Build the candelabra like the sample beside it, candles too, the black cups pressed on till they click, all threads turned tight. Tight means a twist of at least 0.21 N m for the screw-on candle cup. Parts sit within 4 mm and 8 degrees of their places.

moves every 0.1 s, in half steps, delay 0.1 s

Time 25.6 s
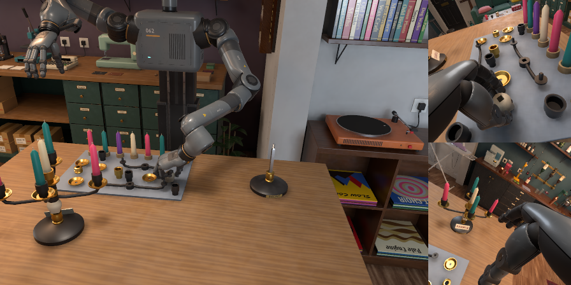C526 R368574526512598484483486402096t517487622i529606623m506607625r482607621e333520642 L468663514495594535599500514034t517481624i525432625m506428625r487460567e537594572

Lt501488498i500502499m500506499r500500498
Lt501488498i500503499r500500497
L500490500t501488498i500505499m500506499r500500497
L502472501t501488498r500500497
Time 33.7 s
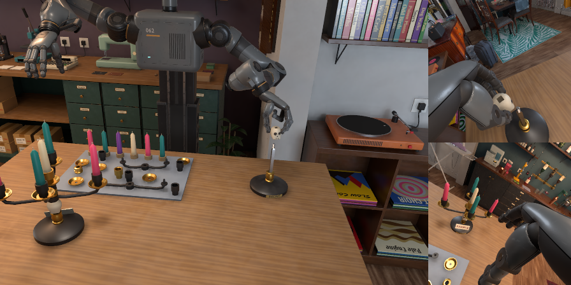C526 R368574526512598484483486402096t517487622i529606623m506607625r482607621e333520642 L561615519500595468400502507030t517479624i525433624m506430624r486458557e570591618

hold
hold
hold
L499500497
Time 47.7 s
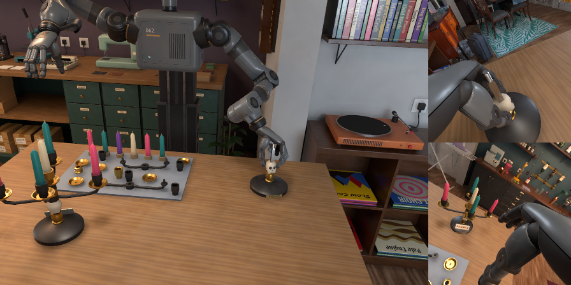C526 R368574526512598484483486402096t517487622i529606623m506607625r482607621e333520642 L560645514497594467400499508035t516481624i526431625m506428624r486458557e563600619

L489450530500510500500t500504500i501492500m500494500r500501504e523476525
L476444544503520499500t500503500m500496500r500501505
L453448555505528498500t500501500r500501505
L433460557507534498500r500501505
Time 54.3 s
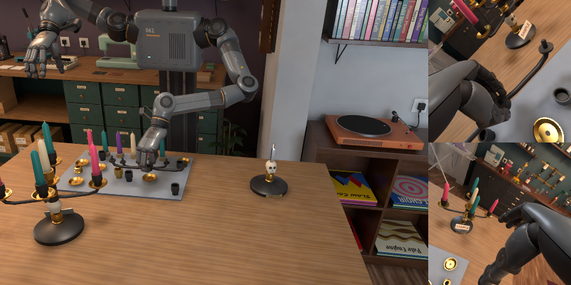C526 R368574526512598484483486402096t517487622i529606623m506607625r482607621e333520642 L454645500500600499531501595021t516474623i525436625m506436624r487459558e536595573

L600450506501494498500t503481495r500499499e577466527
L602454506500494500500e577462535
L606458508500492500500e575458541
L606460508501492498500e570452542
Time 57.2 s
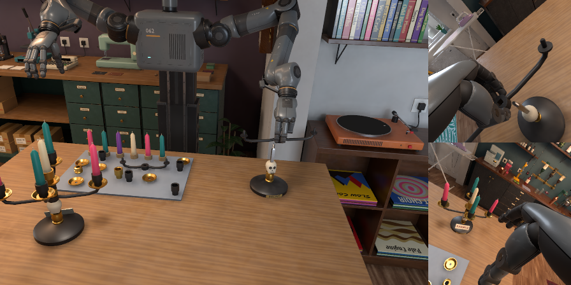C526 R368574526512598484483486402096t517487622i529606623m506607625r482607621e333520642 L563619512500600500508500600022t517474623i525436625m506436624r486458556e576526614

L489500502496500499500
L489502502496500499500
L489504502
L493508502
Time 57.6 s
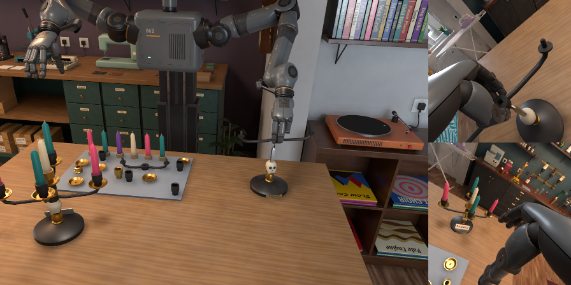C526 R368574526512598484483486402096t517487622i529606623m506607625r482607621e333520642 L561620512501600497508503600022t517474623i525436625m506436624r486458556e576526614

L497510501
L500510500
L500508500
L500508500
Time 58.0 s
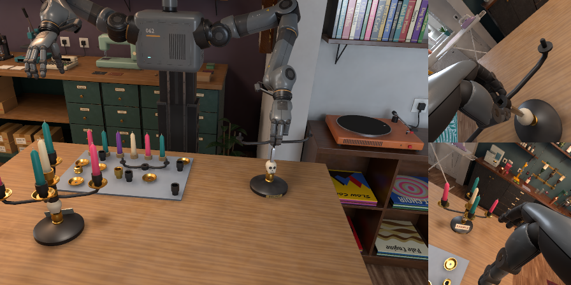C526 R368574526512598484483486402096t517487622i529606623m506607625r482607621e333520642 L560622513501600497508503600022t517475623i525436625m506436624r486458556e577528614

L500508500
L500510500
L500510500
L500510500
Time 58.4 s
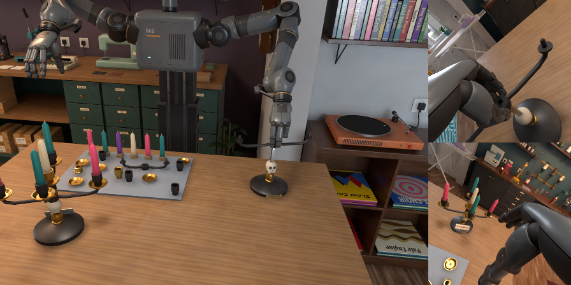C526 R368574526512598484483486402096t517487622i529606623m506607625r482607621e333520642 L560625513501600497508503600022t517475623i525436625m506436624r486458556e578531614

L500510500
L500508500498500499500
L500508500
L500508500
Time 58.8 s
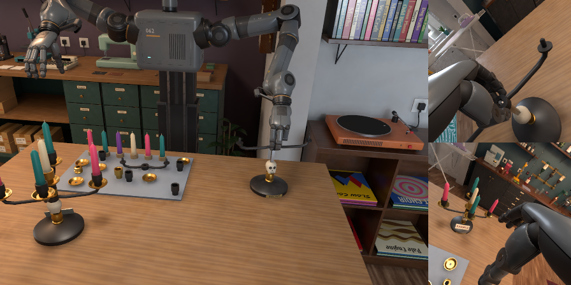C526 R368574526512598484483486402096t517487622i529606623m506607625r482607621e333520642 L560627513501600497508503600022t517475623i525436625m506436624r486458556e578533614

L500510500
hold
hold
hold
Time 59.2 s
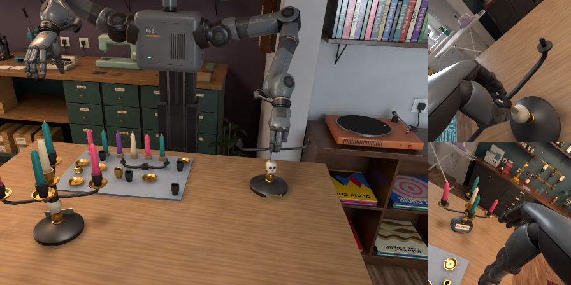C526 R368574526512598484483486402096t517487622i529606623m506607625r482607621e333520642 L560629513501600496508503600022t517475623i525436625m506437624r486458556e579536614

hold
L501516498
L501536498
L501544498
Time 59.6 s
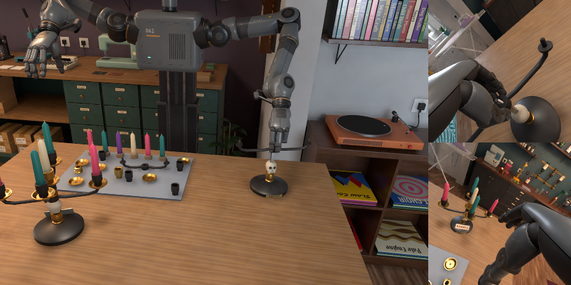C526 R368574526512598484483486402096t517487622i529606623m506607625r482607621e333520642 L560630513501600496508504600022t517475623i525436625m506437624r486458556e579537614

L501538498
L501528498
L501518498
L501510498
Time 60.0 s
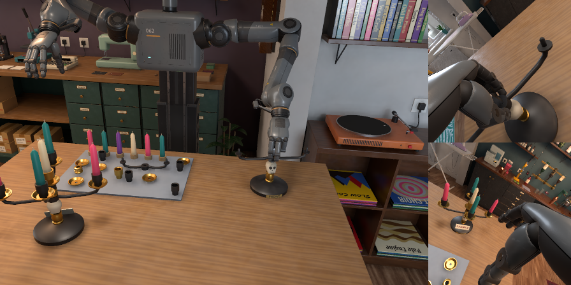C526 R368574526512598484483486402096t517487622i529606623m506607625r482607621e333520642 L560639513501600497508503600022t517475623i525436625m506437624r486458556e581547614

hold
hold
hold
hold
Le502512507
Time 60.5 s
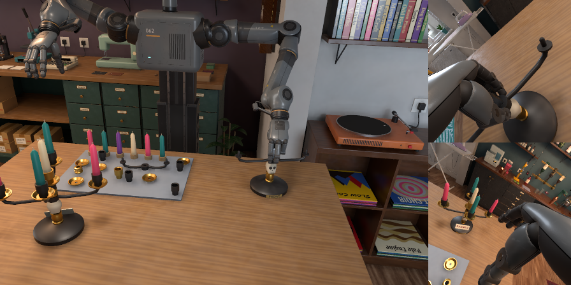C526 R368574526512598484483486402096t517487622i529606623m506607625r482607621e333520642 L560640513501600497508503600022t517475623i525436625m506437624r486458556e581548614

Le502524513
Le503538522
L501496498e502546524
Le500552525
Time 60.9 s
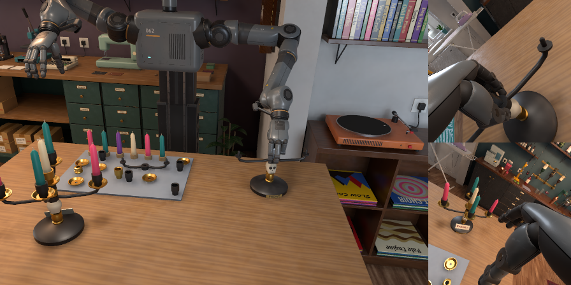C526 R368574526512598484483486402096t517487622i529606623m506607625r482607621e333520642 L560640513501600497508503600022t517475624i525436625m506437624r486458556e581556618

L503496499e498542518
Le499520510
hold
hold
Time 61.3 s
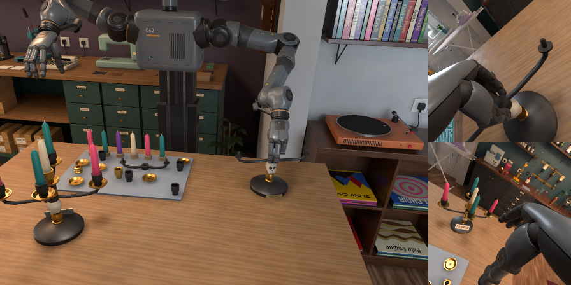C526 R368574526512598484483486402096t517487622i529606623m506607625r482607621e333520642 L560640513501600497508503600022t517475624i525436625m506437624r486458556e581561621

hold
L501500498t501486497i499508498m500505498
Lt500496499i500502499m500502499
Lt500501500i500499500m500499500
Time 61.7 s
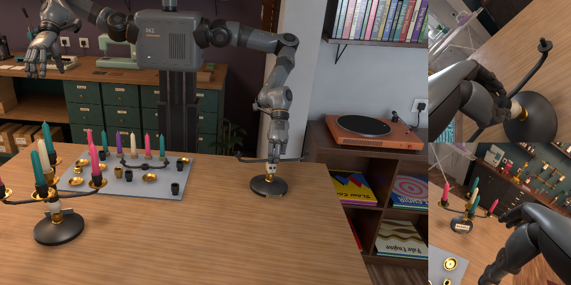C526 R368574526512598484483486402096t517487622i529606623m506607625r482607621e333520642 L560640513501600497508503600022t517475624i525436625m506437624r486458556e581562621

L503494499t500501500i500499500m500498500
L506478500t500501500i500498500m500498500
L506462500t500501500i500497500m500497500
L489446500500504500500t500505500i501492500m500493500r500501502
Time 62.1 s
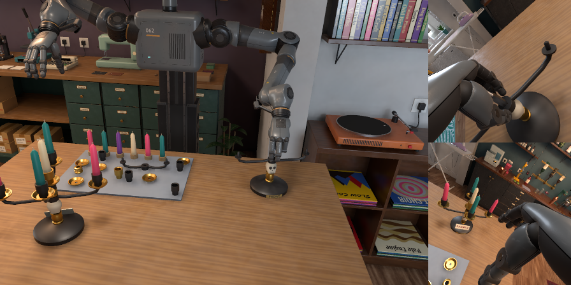C526 R368574526512598484483486402096t517487622i529606623m506607625r482607621e333520642 L561637513501600496508504600027t517478624i525434625m506435624r486458556e581560621

L463436502502510501500t500510500i501488500m500488500r500501505
L431446503502514501500t500509500i501488500m500487500r500501505e498452487
L405466505500514500500t500505500r500501506e497490484
L394482505500516500500r500501505e500522483
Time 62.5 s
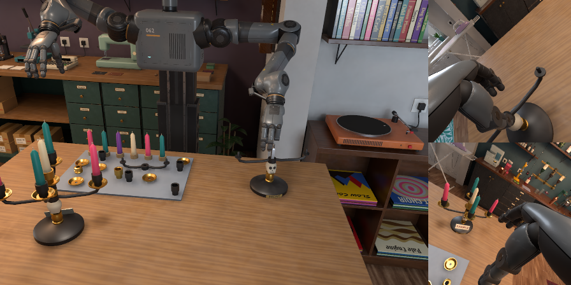C526 R368574526512598484483486402096t517487622i529606623m506607625r482607621e333520642 L548625513501600496516503599050t517487624i527420625m506420624r487459562e581549619

L390490506502516501500r500500504
L390496506502518501500r500500502
L390500506500518500500r500500501
L391502504500518500500
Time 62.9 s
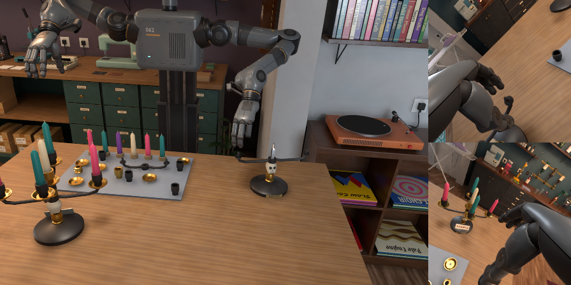C526 R368574526511598484483486402096t517487622i529606623m506607625r482607621e333520642 L527624514500600497527502596052t517488624i527420625m506419624r487460566e581556615

L388504505499520502500
L388506505499520502500
L390510506502520501500
L392510504502520501500
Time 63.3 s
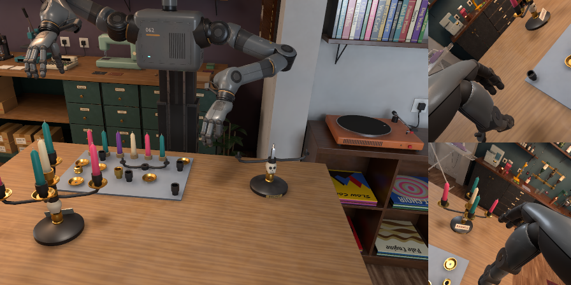C526 R368574526511598484483486402096t517487622i529606623m506607625r482607621e333520642 L503625515500600497540502591052t517488624i527420625m506419624r487460566e576571605

L392512504500520500500
L392512506500520500500
L390512506500520500500
L390514506499520502500
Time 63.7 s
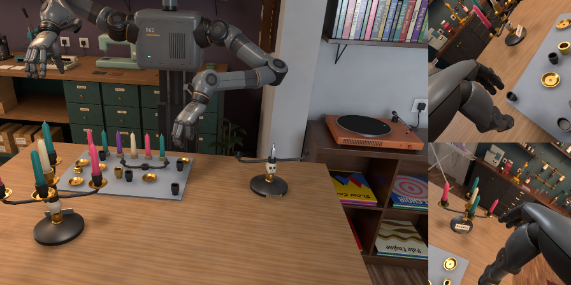C526 R368574526511598484483486402096t517487622i529606623m506607625r482607621e333520642 L479628516500600498554501584052t517488624i527420625m506419624r487460566e566583593

L392516506499520502500
L392516506500520500500
L392516504502520501500
L392518506502520501500
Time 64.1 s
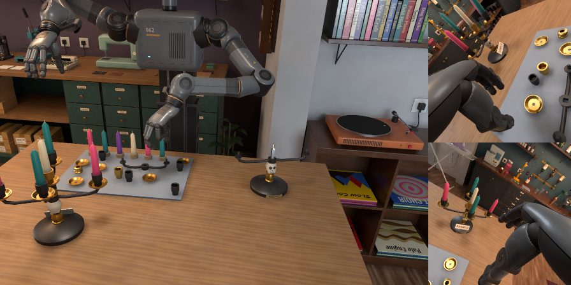C526 R368574526511598484483486402096t517487622i529606623m506607625r482607621e333520642 L456632517500600499566501575052t517487624i527420625m506419624r487460566e552591581

L392518506500518500500
L392520506499518502500
L392520506499518502500
L392522506499520502500
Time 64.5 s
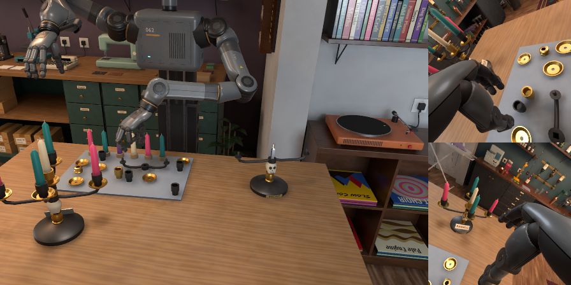C526 R368574526511598484483486402096t517487622i529606623m506607625r482607621e333520642 L432636518500600500576500565052t517487624i527419625m506419624r487460566e534595572

L392522504500518500500e413496469
L394524505500518500500
L394526505499516502500
L394530505501516503500
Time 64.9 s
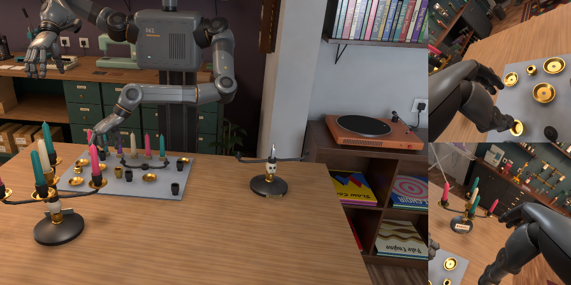C526 R368574526511598484483486402096t517487622i529606623m506607625r482607621e333520642 L406642519500600500585500553052t517487624i527419625m506419624r487460566e510594565

L398532506499516502500
L409534504499512502500
L427536504499510502500
L448534503499508502500
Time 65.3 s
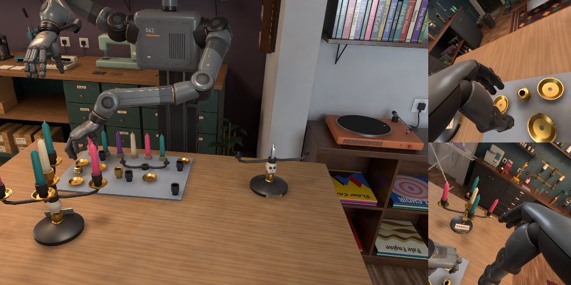C526 R368574526511598484483486402096t517487622i529606623m506607625r482607621e333520642 L388648519501600500590500545052t517487624i527419625m506419624r487460566e494592565

L470530502e461486503
L488520498e484488498
L499506497500500500500e496496499
hold
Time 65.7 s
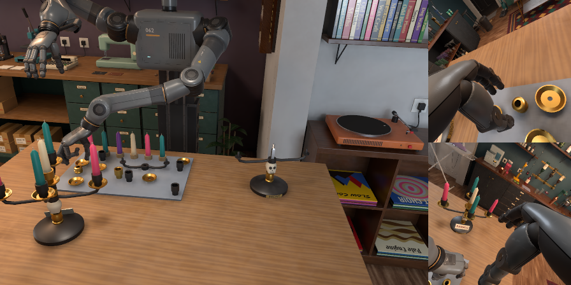C526 R368574526512598484483486402096t517487622i529606623m506607625r482607621e333520642 L382654520500600500591500542052t517487624i527419625m506419624r487460566e484589566

hold
L498516506t500497500i500503500m500503500e498498499
L493532513t500495500i500505500m500505500e491494501
L493538513t500495500i500505500m500505500e489494500
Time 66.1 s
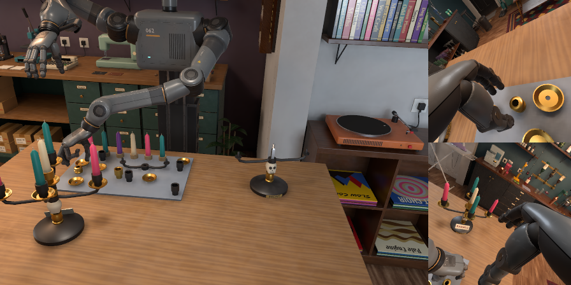C526 R368574526512598484483486402096t517487622i529606623m506607625r482607621e333520642 L381657521501600500591500542047t517485624i526422625m506422624r487460566e483589566

L493536513t500496500i499505500m500505500e489494502
L495530509t500496500i499506500m500505500e488504509
L495524507t500496500i499506500m500505500e488510515
L497518508t500496500i499506500m500505500
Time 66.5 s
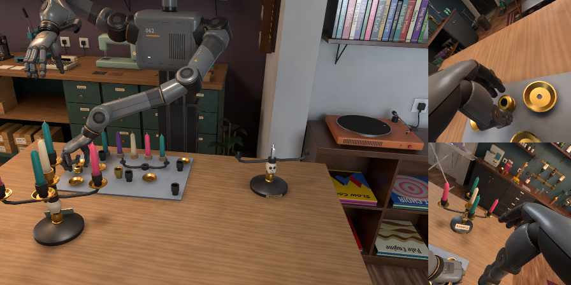C526 R368574526512598484483486402096t517487622i529606623m506607625r482607621e333520642 L380664523500600500591500542035t517480624i526429625m506428624r487460566e480589568

L499512504t500495500i499506500m500505500
Lt500495500i499506500m500505500
L500502500t500495500i499506500m500505500
Lt500499499i499507499m500505500
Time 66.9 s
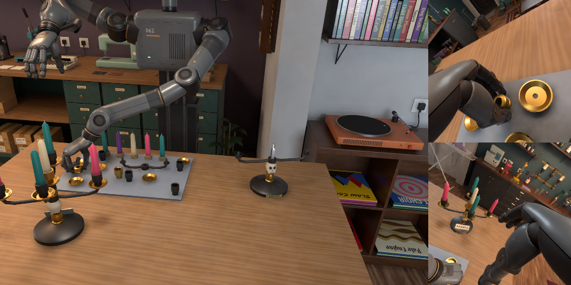C526 R368574526512598484483486402096t517487622i529606623m506607625r482607621e333520642 L380665523500600500591500542024t517476624i525436625m506434625r487460566e479590569

Li500501499m500505500
Lt501492498i500503499m500501499
Lt501485497i500505498m500502498r500500497
Lt501483497i499507499m500504498
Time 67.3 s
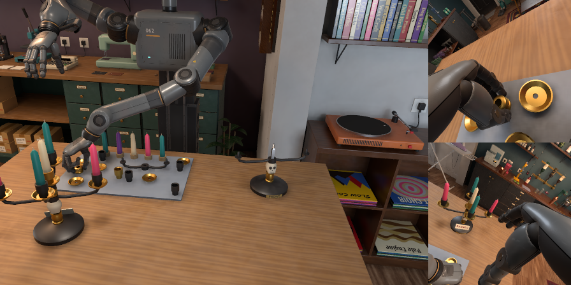C526 R368574526512598484483486402096t517487622i529606623m506607625r482607621e333520642 L380665523500600500591500542022t517475623i525438625m506436625r487460566e479590569

Li499507498m500506498r500500497
L502496501i499508498r500500497
L502492501m500507497r500500497
L503476499t502486496r500500497
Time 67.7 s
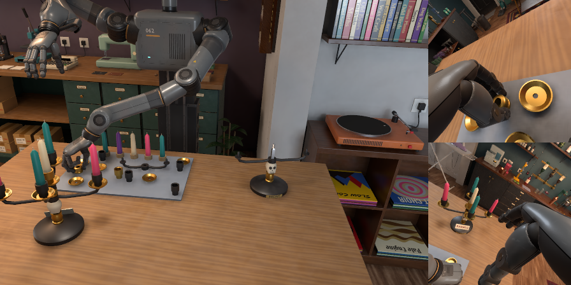C526 R368574526512598484483486402096t517487622i529606623m506607625r482607621e333520642 L380665523500600500591500542020t516473624i525438625m506435624r487460562e479590569

L507460498r500500497
L529446495t502485496i499508497
L557442495i499509497m500507497r500499498
L582442491500502500500
